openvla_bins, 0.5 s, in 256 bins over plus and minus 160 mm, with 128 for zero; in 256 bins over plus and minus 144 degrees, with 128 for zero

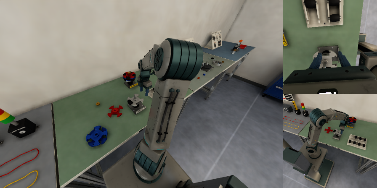R 21 -14 730, -1 73 69, 61 55 -57, 54. Base. Camera 633, 0 -73 -69

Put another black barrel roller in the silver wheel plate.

202 135 178 128 128 128 126 128 128 128
